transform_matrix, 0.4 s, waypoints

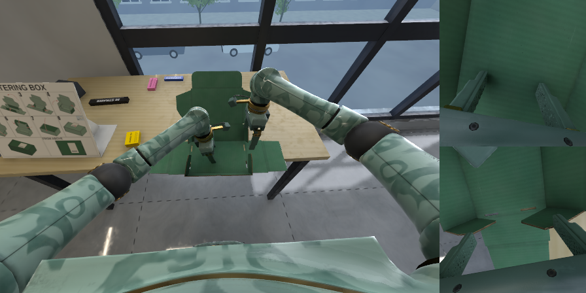R 508 -141 893, -13 9 -99, 99 0 -13, 110. L 496 3 797, 0 -21 -98, -100 2 0, 70. Base. Camera 134 -4 1366, 57 -3 -82, -6 -100 0
right matrix: 0.014 0.992 -0.128 0.508 0.996 -0.002 0.091 -0.141 0.090 -0.129 -0.987 0.893; gripper: 0.110
left matrix: -0.017 -1.000 -0.001 0.496 -0.977 0.016 -0.210 0.003 0.210 -0.003 -0.978 0.797; gripper: 0.070
base: 0.000 0.000 0.000

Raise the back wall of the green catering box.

right matrix: 0.016 0.988 -0.153 0.477 0.996 -0.002 0.090 -0.141 0.088 -0.154 -0.984 0.868
left matrix: -0.009 -1.000 0.007 0.497 -0.979 0.007 -0.206 0.004 0.206 -0.008 -0.979 0.788
